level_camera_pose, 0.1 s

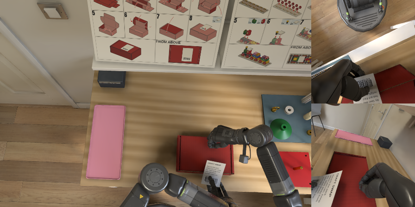R 234 1072 187, -15 96 -22, -88 -2 48, 0, tips 15 48 122, 19 56 126, 4 48 124, -12 47 119, -28 53 109. L 218 1105 48, -17 42 89, -8 -91 41, 19, tips 15 -31 125, 21 -62 125, 3 -68 125, -13 -62 122, -27 -65 109. Base. Camera 1163, -1 94 33, 100 1 0
R559768297485596478412498548000t500500500i500500500m500500500r500500500l500500500 L555776262483542589492409541019t500500500i500500500m500500500r500500500l500500500 B500500500

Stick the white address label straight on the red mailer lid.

R559770296485596477412498547001t503519490i501486494m501496499r499505503 L555780265482535592493406535014t501494499i500503500m501501500
